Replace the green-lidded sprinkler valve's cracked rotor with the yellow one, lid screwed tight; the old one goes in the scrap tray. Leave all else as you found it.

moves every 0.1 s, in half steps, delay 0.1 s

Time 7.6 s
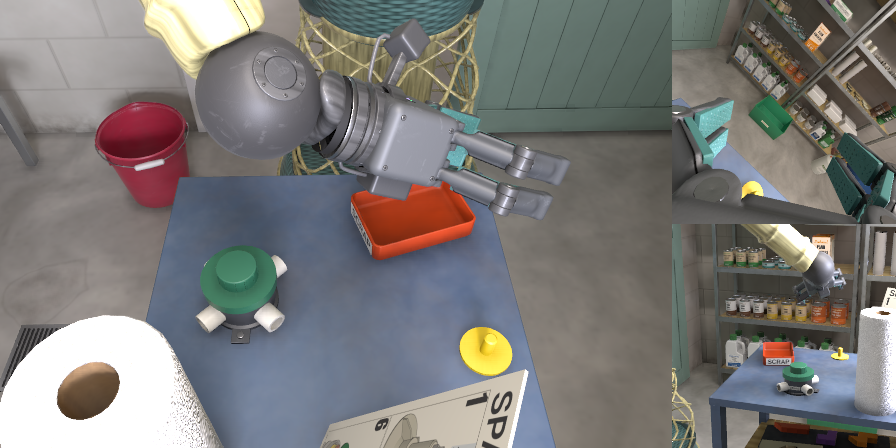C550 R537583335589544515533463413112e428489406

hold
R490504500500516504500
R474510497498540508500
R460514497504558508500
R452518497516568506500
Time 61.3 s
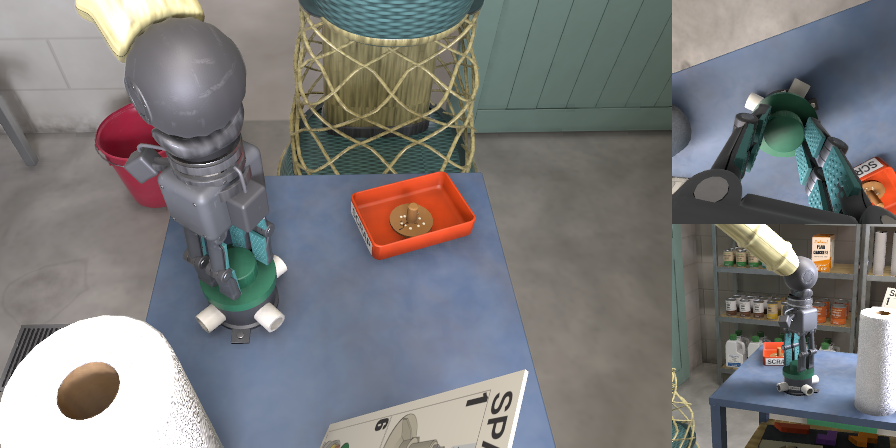C550 R472617334500600500554500584042e414490413

R500504500500420500500
R500500500500400500500
R500498502500394500500
R500500500500394500500
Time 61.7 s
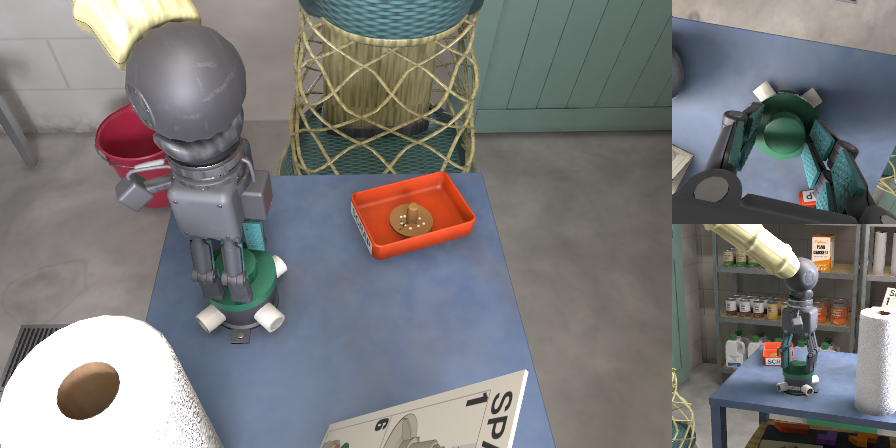C550 R472618334500600500493500600058e406499413

R502500500500394500500
R502500500500394498500
R500500500500394498500
R500500500498394500500
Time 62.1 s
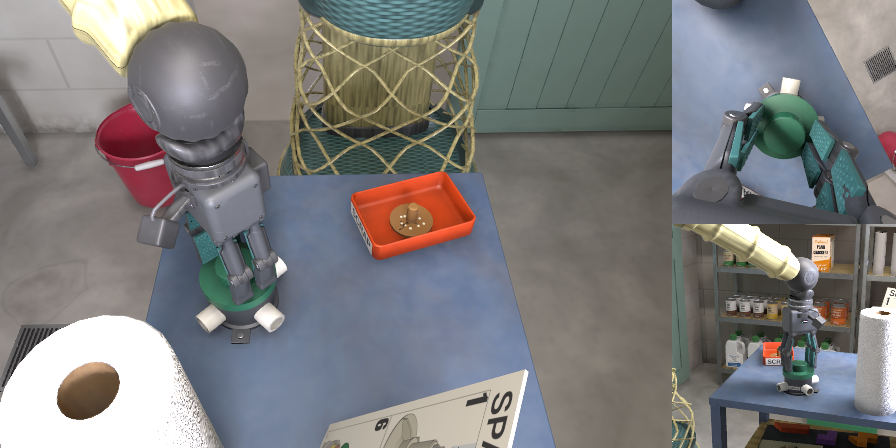C550 R472618334500600501423500563058e398507412

R500500502498396500500
R502498500500398500500
R500500500500398500500
R500500500500398500500
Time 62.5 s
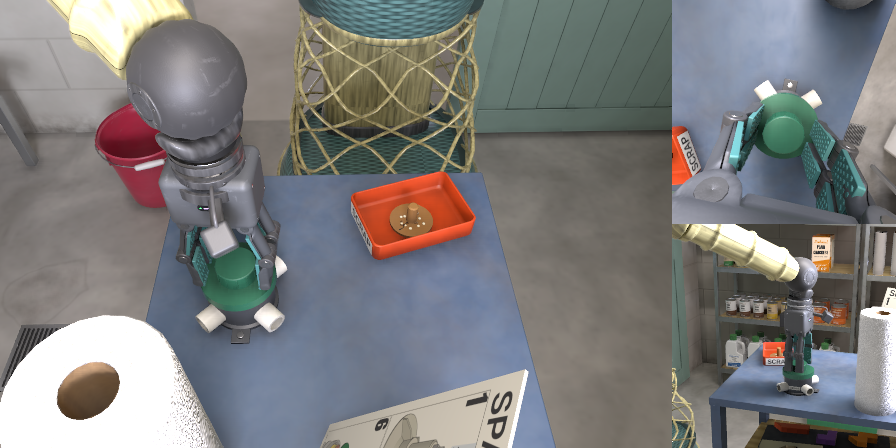C550 R472618334500600500401500489058e394514413

R502500500500398500500
R502500500500400500500
R500500500500400500500
R500500500500398498500
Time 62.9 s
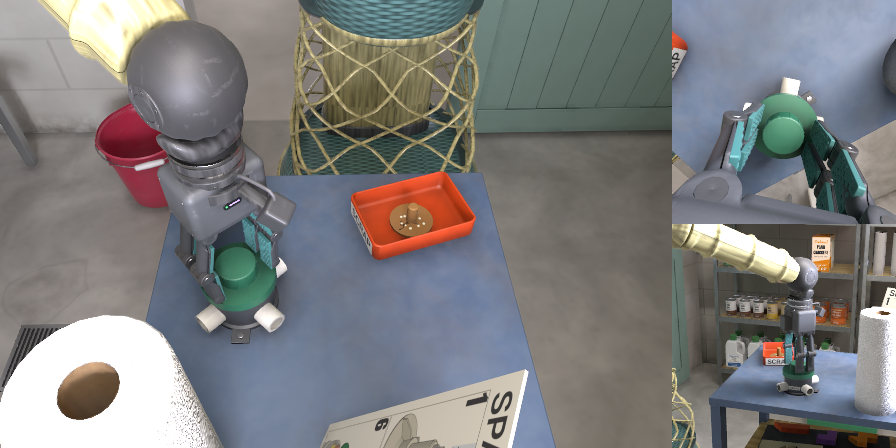C550 R472618334500600500437500422058e391519412

R500500500500398498500
R500500502500400500500
R502498500500400500500
R502498500500398500500
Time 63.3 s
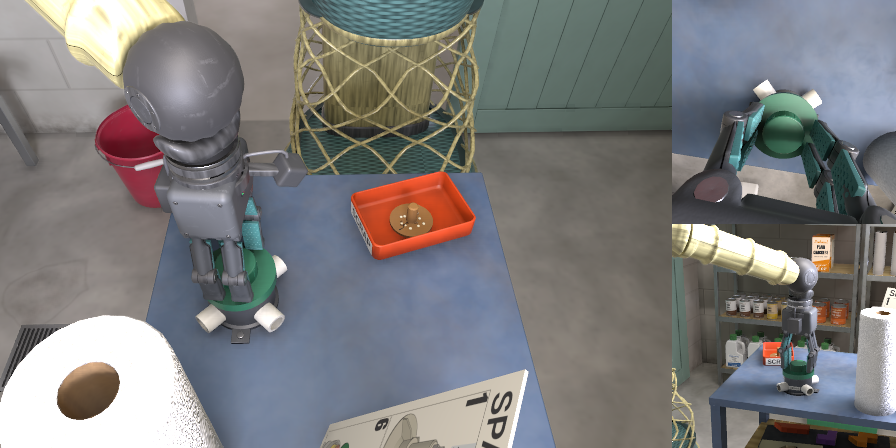C550 R472618334500600500510500400058e388524412

R502500500500398500500
R500500502500400500500
R500500500500400500500e490524500
R500500500500398500500
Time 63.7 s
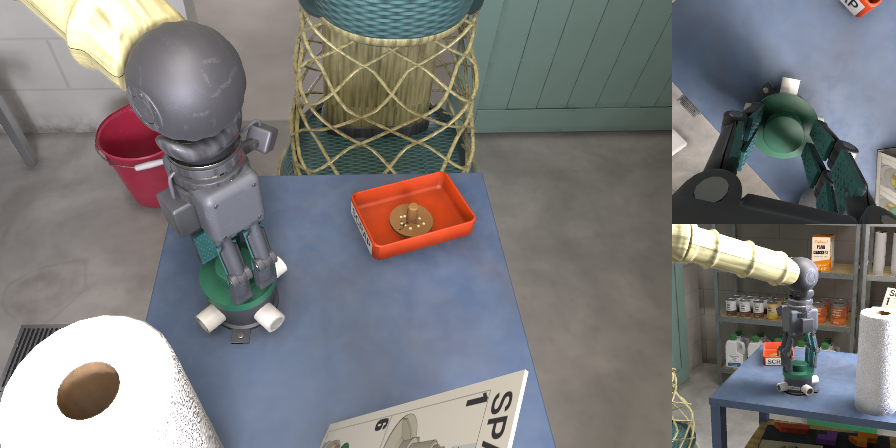C550 R472618334500600500577500436058e386528412

R502500500500398500500
R502500500498400500500
R502500500498400500500
R500500500500400500500
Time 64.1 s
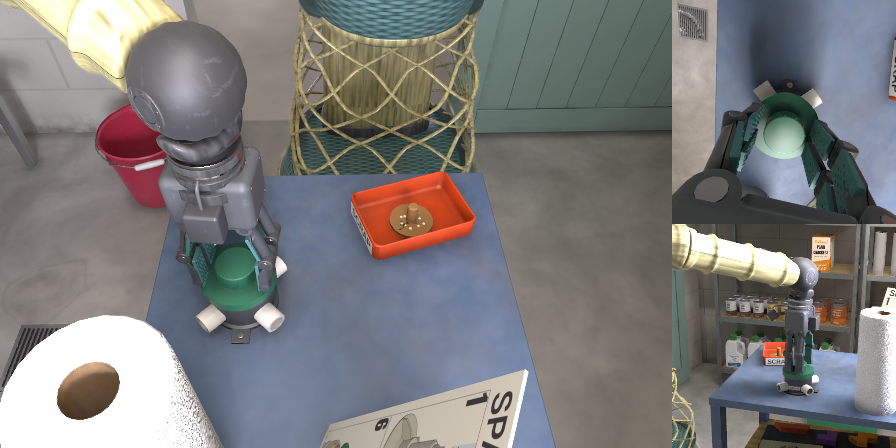C550 R472618334500600500600500508058e385532412

R500498500500416500500
R500498502500438500500
R500500502500464500500
hold
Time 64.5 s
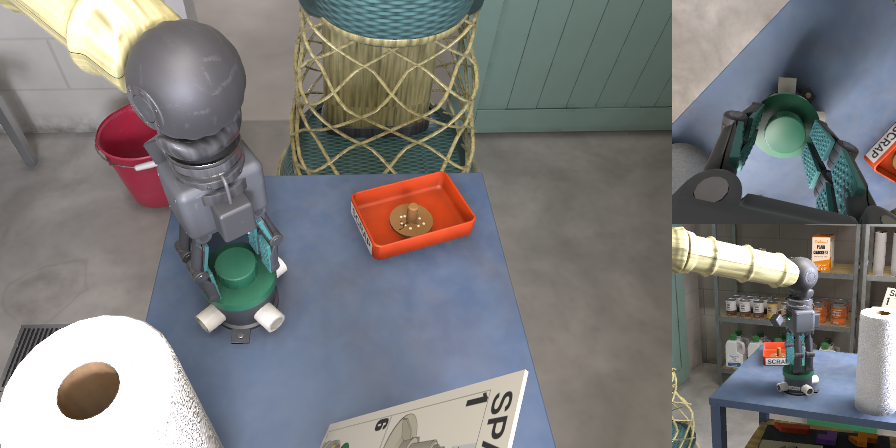C550 R472618334500600500580500561058e384533412

hold
hold
hold
R502500500500524500460
R502500500500550500460
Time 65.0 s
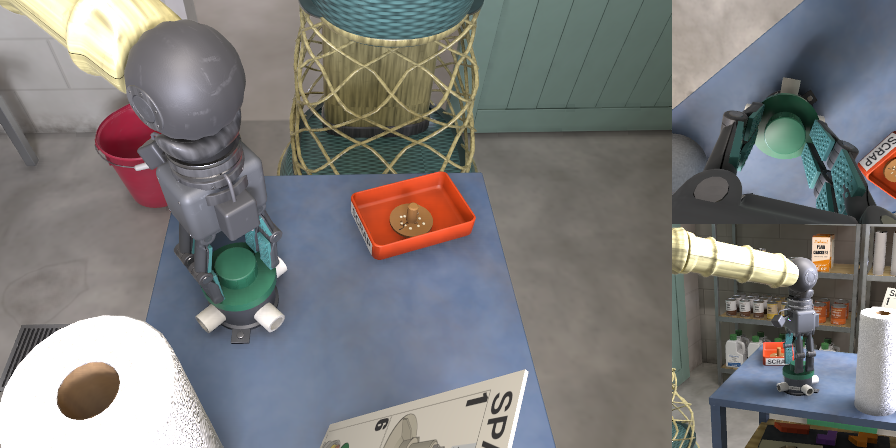C550 R472618334500600500580500560057e384533412

R500500500500574500460
R500500500500592500490e502494500
R500500500502600500490
R500500500502602500490
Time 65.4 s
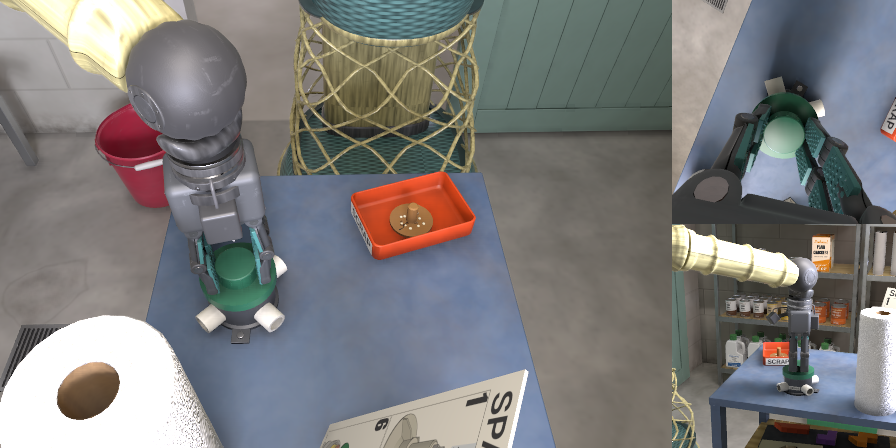C550 R472618334500600500600500504042e385531412

R500500500500602500500
R500500500500602500500
R500500500502602500500
R500500500502602500500
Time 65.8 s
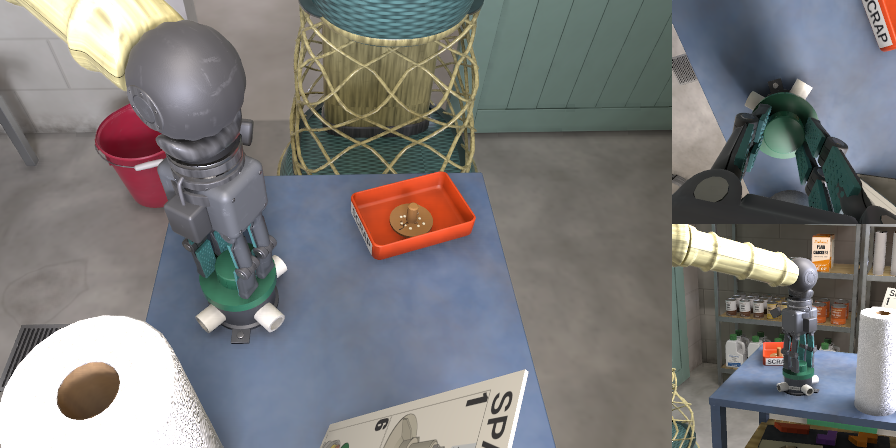C550 R472618334500600500574500432042e387527412

R502500500502602500500
R502500500502602500500
R502500500502600500500e508486498
R502500500502600500500
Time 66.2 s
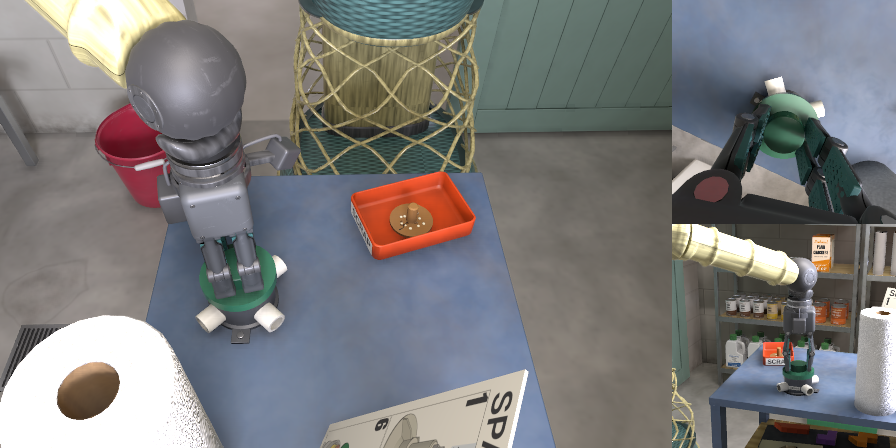C550 R472618334500600500505500400042e388523412

R502500500502602500500
R502500500502602500500
R502500498502602500500
R502500498502602500500
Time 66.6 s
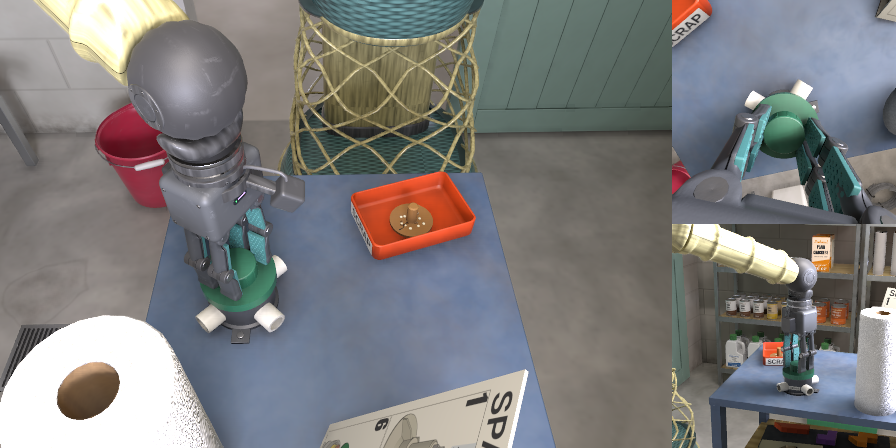C550 R472618334500600500433499425042e391518412

R500500498502602500500
R500500498502602498500
R500500498500602498500
R500500498500602500500
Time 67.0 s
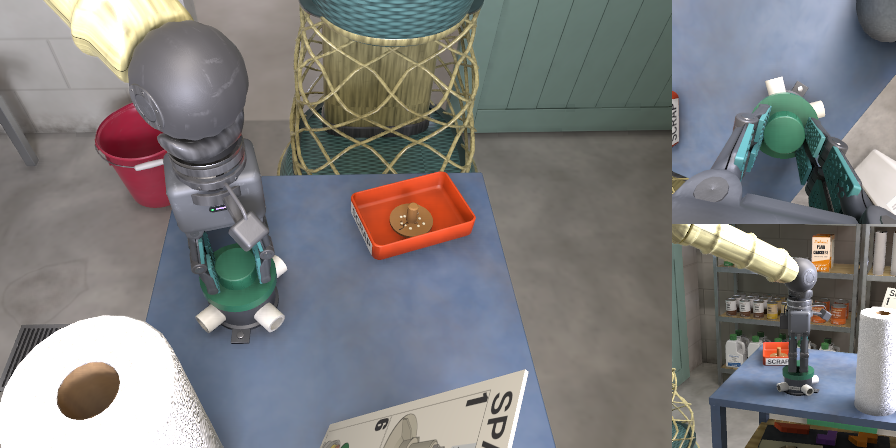C550 R472618334499600500400499494042e395512412

R500502498500604498500e516478500
R500502498500606498500
R500502498500606500500
R500502498500606500500
